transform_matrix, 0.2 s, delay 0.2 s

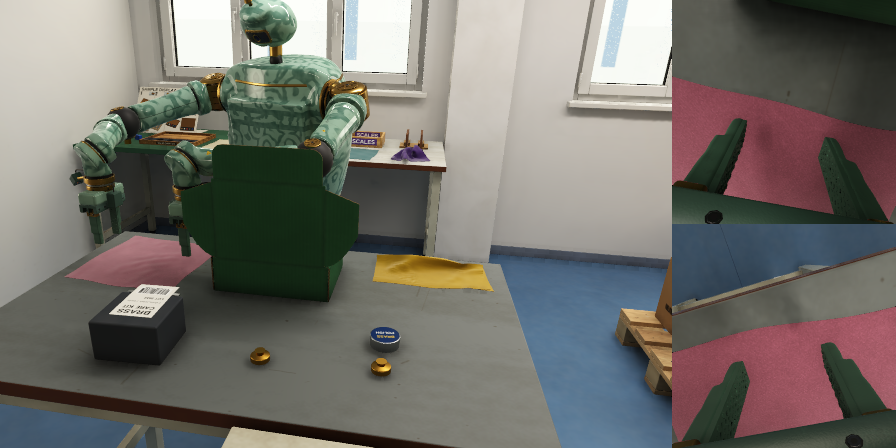R 593 -167 834, -1 -1 -100, -95 -30 1, 60. L 526 61 830, -1 0 -100, 96 29 -1, 60. Base. Camera 1316 905 1296, -82 -46 -34, -50 87 2
right matrix: 0.298 -0.955 -0.010 0.593 -0.955 -0.298 -0.006 -0.167 0.003 0.012 -1.000 0.834; gripper: 0.060
left matrix: -0.293 0.956 -0.013 0.526 0.956 0.293 -0.001 0.061 0.002 -0.013 -1.000 0.830; gripper: 0.060
base: 0.000 0.000 0.000

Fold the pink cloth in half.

right matrix: 0.298 -0.955 -0.002 0.605 -0.955 -0.298 -0.007 -0.161 0.006 0.004 -1.000 0.794
left matrix: -0.293 0.956 -0.007 0.535 0.956 0.293 -0.003 0.065 -0.001 -0.007 -1.000 0.793
